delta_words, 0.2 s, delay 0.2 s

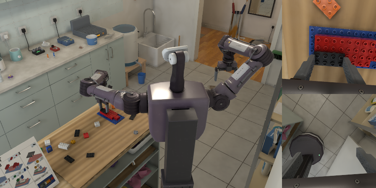R 526 935 1528, 0 100 0, 100 0 5, 110. L -289 1211 1584, 0 100 0, 77 0 -64, 57. Base. Camera 1270, -1 56 83, 100 2 0

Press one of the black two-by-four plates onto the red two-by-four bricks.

R right 0 L left 3 down 1 close 10 B500500500
